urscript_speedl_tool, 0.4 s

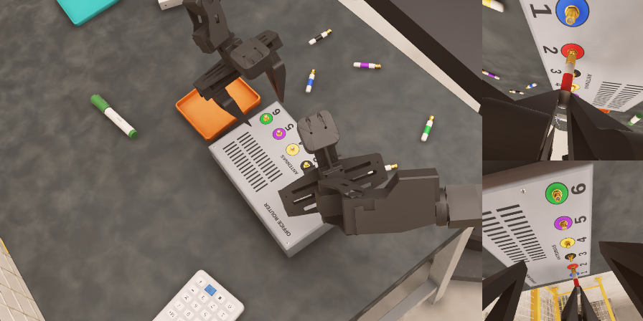R -113 804 523, 32 85 -42, 80 -1 59, 66. L -30 817 412, -22 71 67, -95 0 -31, 7. Camera 916, -16 87 47, 98 18 0

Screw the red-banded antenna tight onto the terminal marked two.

speedl(in_tool([0.000, 0.000, 0.000, 0.00, 0.00, 0.00]), a=5) # right
rq_move(2) # right
speedl(in_tool([0.000, 0.000, 0.000, 0.00, 0.00, 0.00]), a=5) # left
rq_move(159) # left
